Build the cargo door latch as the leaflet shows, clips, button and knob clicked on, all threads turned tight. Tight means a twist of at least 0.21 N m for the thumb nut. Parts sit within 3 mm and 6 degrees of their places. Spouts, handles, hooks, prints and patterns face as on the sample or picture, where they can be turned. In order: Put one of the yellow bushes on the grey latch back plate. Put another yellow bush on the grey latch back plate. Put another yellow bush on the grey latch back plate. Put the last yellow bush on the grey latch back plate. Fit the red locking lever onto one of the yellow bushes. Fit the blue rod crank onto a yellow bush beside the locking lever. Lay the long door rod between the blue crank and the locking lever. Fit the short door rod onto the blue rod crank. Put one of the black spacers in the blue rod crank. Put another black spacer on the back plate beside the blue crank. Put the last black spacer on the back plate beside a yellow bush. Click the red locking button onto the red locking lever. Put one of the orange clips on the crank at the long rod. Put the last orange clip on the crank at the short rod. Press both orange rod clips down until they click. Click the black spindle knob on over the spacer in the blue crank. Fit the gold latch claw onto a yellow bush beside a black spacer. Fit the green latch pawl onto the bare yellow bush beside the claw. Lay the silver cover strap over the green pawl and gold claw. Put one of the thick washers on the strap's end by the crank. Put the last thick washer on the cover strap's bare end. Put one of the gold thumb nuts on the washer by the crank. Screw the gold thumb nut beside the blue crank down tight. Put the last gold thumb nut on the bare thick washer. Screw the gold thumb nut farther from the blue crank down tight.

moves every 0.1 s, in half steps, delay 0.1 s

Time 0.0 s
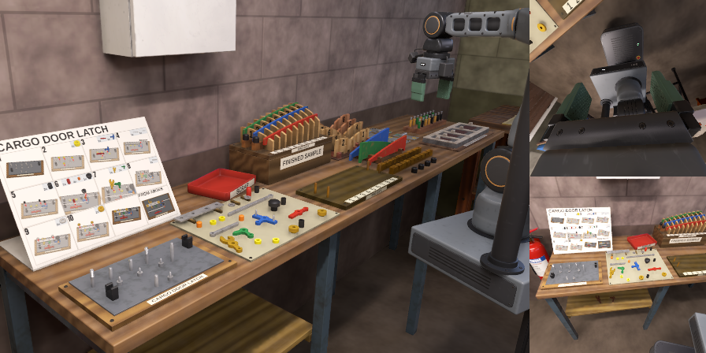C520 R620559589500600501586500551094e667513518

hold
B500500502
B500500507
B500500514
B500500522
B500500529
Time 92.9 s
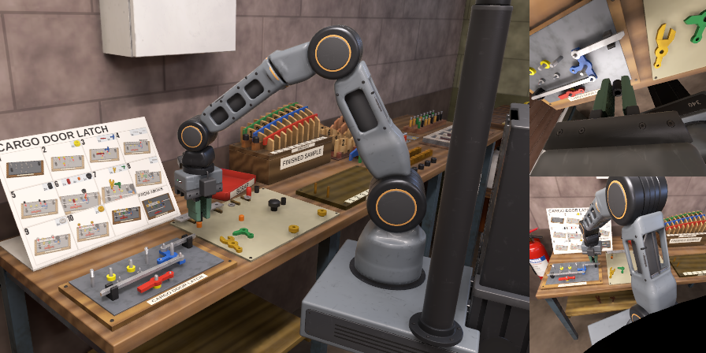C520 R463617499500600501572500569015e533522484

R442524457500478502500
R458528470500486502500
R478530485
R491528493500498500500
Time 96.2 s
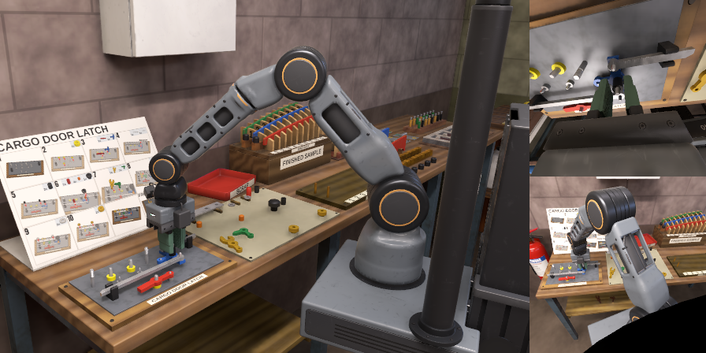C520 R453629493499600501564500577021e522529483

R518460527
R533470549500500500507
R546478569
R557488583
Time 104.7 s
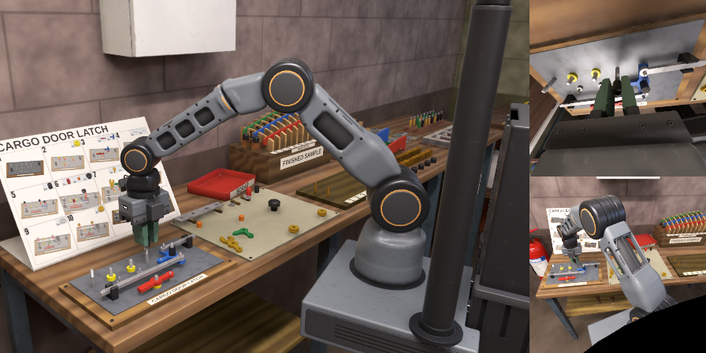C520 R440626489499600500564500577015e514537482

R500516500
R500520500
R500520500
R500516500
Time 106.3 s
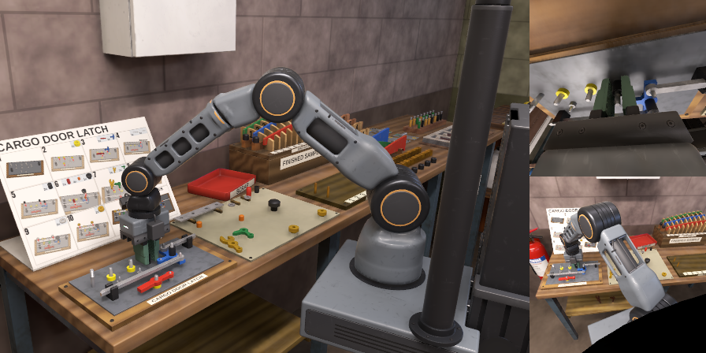C520 R440637489499600500564500577014e510541482

R500500500500500500510
R500500500500500500506
hold
hold
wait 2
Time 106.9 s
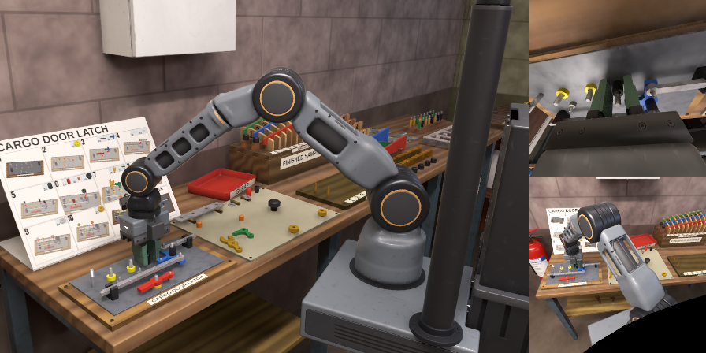C520 R440637489499600500564500577020e510541482

R500494500
R500486500
R500470500
R500452502
R504444511500498500500
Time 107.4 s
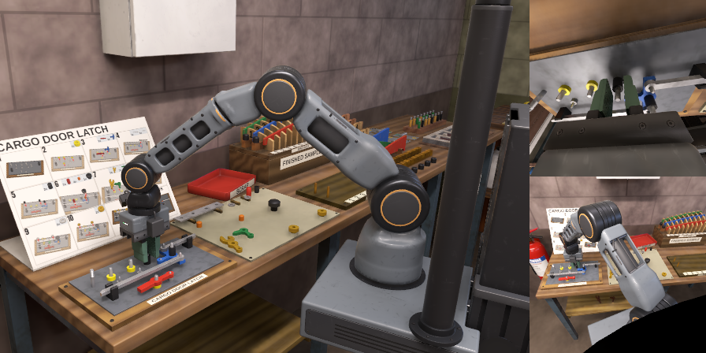C520 R440633489499600500564500577020e512539482

R511452524500494500500
R522464546500488500507
R532474569500482500500
R542482589500478500500
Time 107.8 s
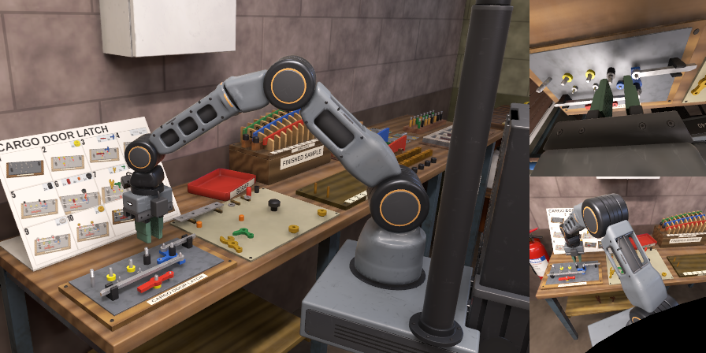C520 R443624495499600500559500581021e518534485

R546492598500472500500
R548498602500466500500
R548498604500464500500
R546500602500464500500
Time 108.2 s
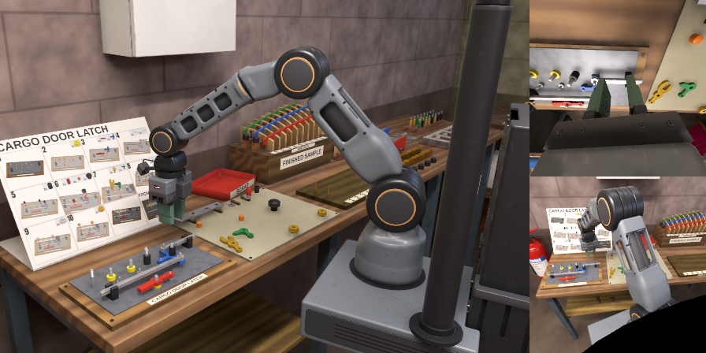C520 R453622516499600500540501591028e524531494

R546500598502462500500
R545500591502460498500
R544500589502460498500
R540500589500462500500
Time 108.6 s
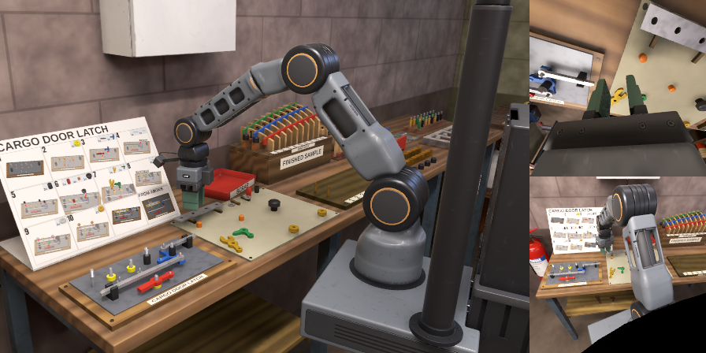C520 R462622536499600500514500599028e527531501

R540500589500462500500
R540500587500462500500
R542500587502460500500
R542500587502462500500
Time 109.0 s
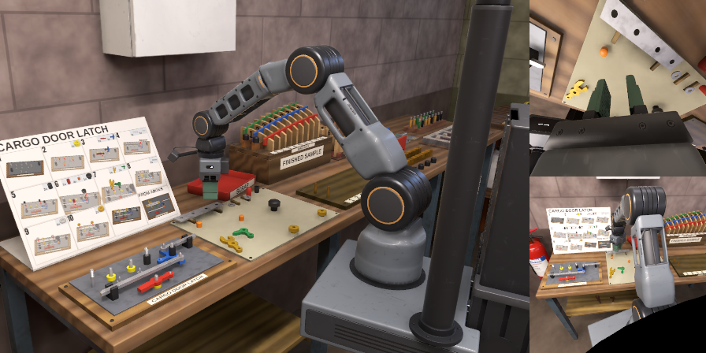C520 R471622554499600500486500599028e530533510

R542500589502462500500
R541500591500462498500
R543500595500460498500
R546500598500460500500
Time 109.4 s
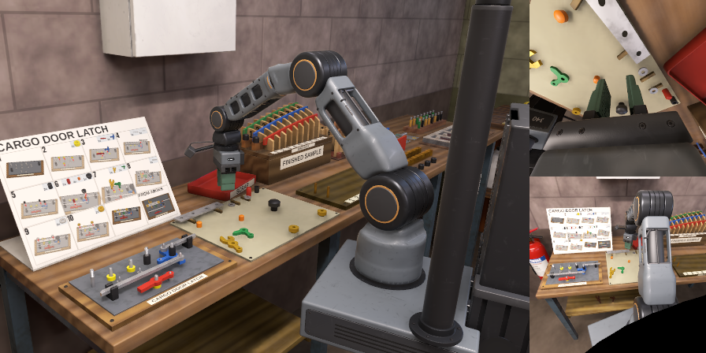C520 R480622573500600500460500591028e533537519

R548500600502462500500
R548502602502464500500
R546504602502466500500
R545510595500470500500
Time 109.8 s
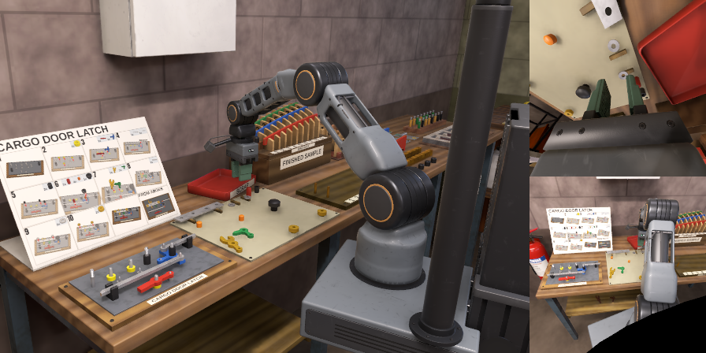C520 R490622594499600500437500577028e536546530

R539518582500476500500
R531528565502482500500
R521538548502488500500
R512538528500492500500
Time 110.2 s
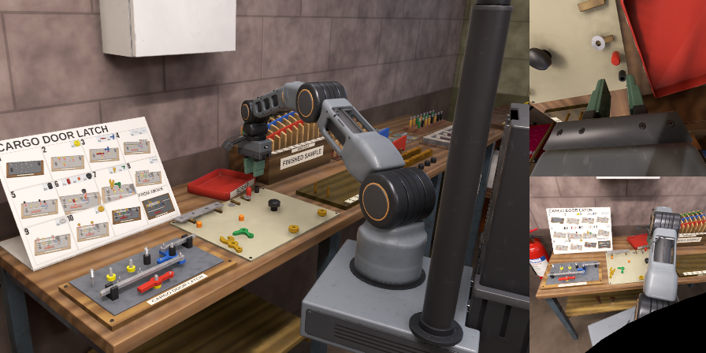C520 R498626610499600500425499566027e538558539

R504534513
R502522502
R500510500
hold
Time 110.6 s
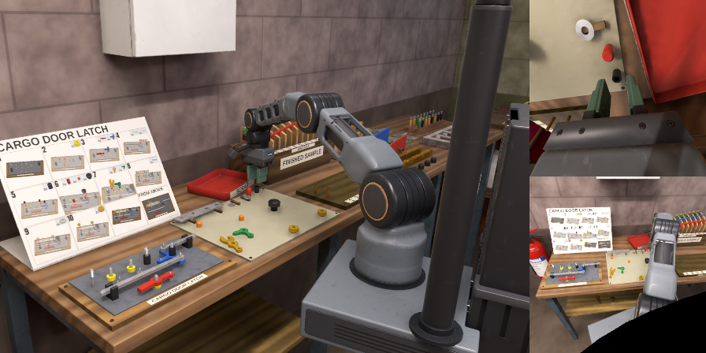C520 R499633613499600500423500564027e538562540

hold
hold
R500512498
R500524498
R500528500
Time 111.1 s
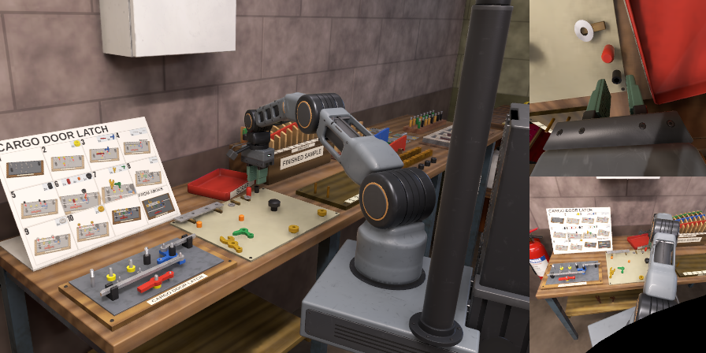C520 R499634612499600500423500564027e537562541

R500524500
R500518500
R500514500
hold
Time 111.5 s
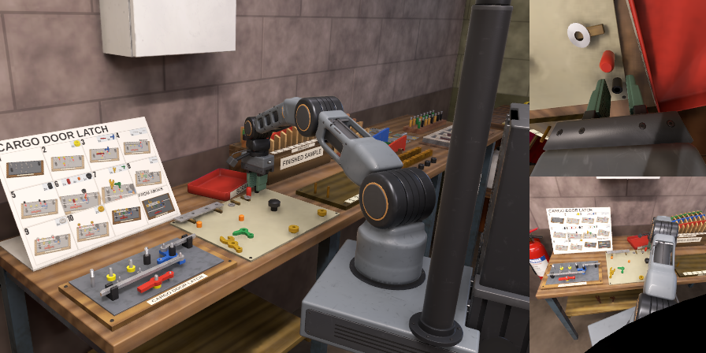C520 R499639612499600500423500564027e537564541

R500502500
R500500500502500500472
hold
hold
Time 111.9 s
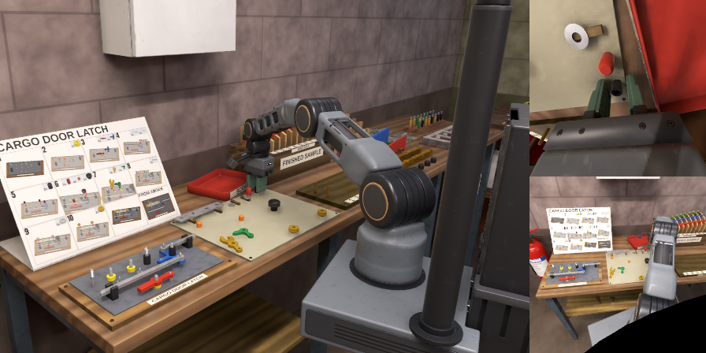C520 R499640613499600501423499564027e537564541

hold
hold
hold
hold
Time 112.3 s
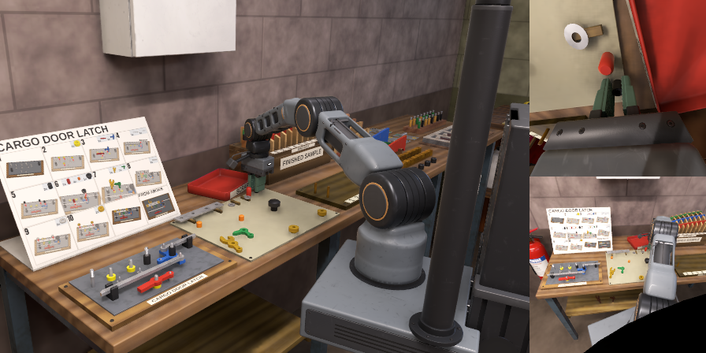C520 R499640613499600501423499564014e537564541

hold
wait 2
R500490500
R500476498
R499454496500504500500
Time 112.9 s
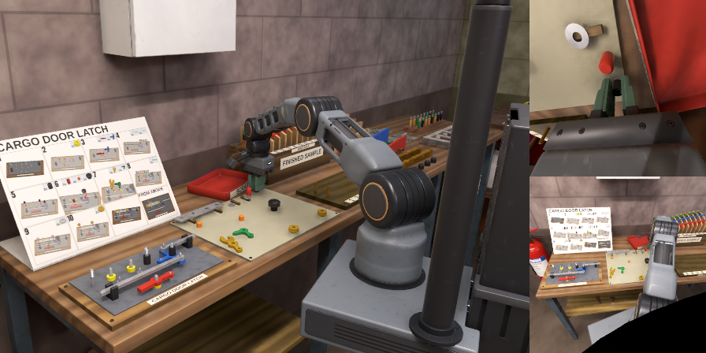C520 R499637612499600501423499564014e537563541

R494436489498508500500
R489430478498512500500
R483434467500512500500
R476446454500514498500
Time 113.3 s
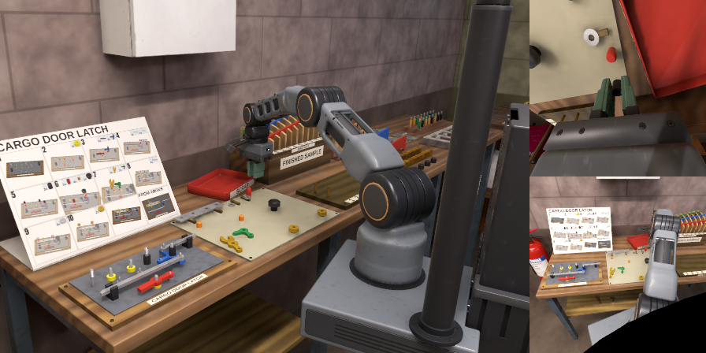C520 R497624608499600501428499570014e538554537

R470458443500514498500
R463474432500518500500
R457482421500520500500
R451492408498524500500
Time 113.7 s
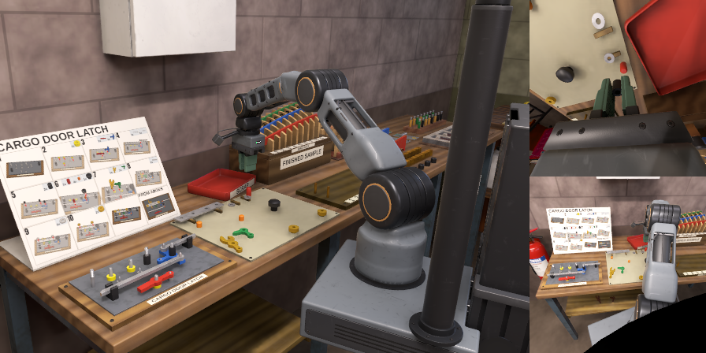C520 R489618595500600501438499578014e536544528

R448498401498528500500
R448500399500530500500
R448498401500530500500
R448500401500530502500
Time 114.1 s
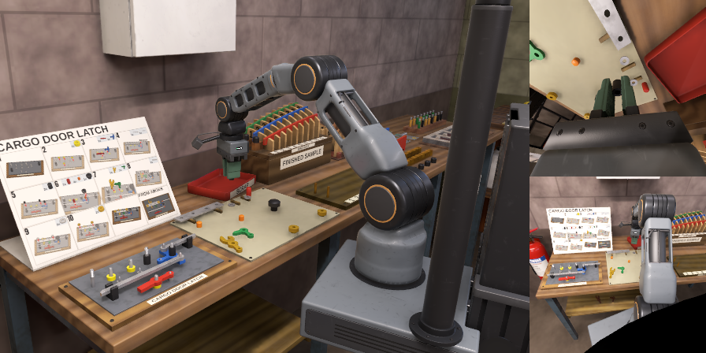C520 R478617574500600501455499589014e532536517

R448500401500532502500
R448500401498534500500
R448500401498534500500
R448500401498534500500
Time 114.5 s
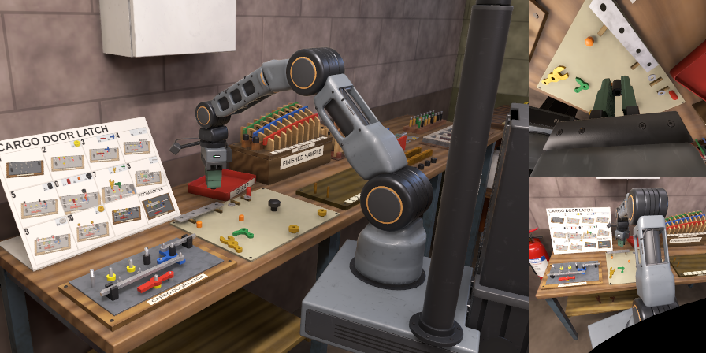C520 R467618554500600501477499597014e529532508

R448498399500536500500
R446500401500536500500
R446502401500536502500
R448500401500534502500
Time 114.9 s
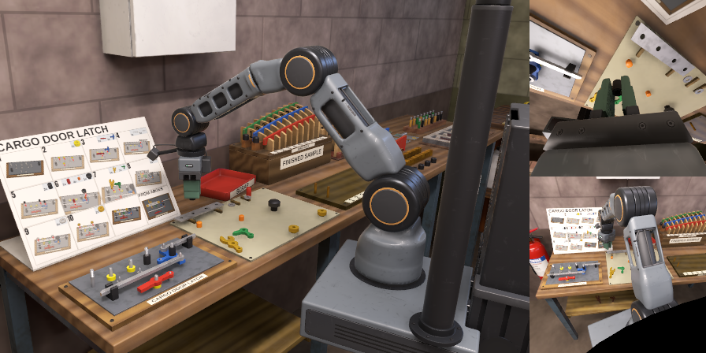C520 R455618533500600501503499600014e525532499

R450500402498534500500
R448500401498534500500
R446500401500534500500
R448500399500532502500
